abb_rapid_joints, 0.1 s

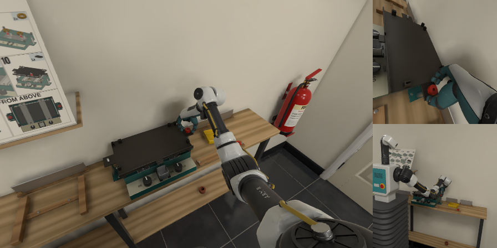R joints 42 23 74 48 -90 -45, 592 -326 120, 1 1 -100, 71 71 2, 38, tips 15 20 125, 24 73 125, 6 73 125, -10 40 66, -22 39 60. Torso joints 391. Base. Head -28 40. Camera 75 -44 662, 67 -36 -65, -47 -88 1
MoveAbsJ [42.0,23.1,74.1,48.3,-90.4,-44.9], vmax, fine, tool0;
g_MoveTo 38.4;
Set_thumb [15.2,19.8,124.5];
Set_index [24.0,73.1,125.4];
Set_middle [6.4,73.3,125.3];
Set_ring [-10.1,40.3,66.1];
Set_little [-21.8,38.8,60.0];
Set_torso [390.8];
Set_base [0.0,0.0,0.0];
Set_head [-27.9,39.9];

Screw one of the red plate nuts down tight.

MoveAbsJ [42.5,22.7,73.6,47.0,-91.5,-45.1], vmax, fine, tool0;
g_MoveTo 38.3;
Set_thumb [15.6,20.2,124.5];
Set_index [24.0,73.3,125.3];
Set_middle [6.3,73.5,125.2];
Set_ring [-10.1,40.5,65.5];
Set_little [-21.5,38.8,60.0];
Set_base [0.2,0.0,0.0];
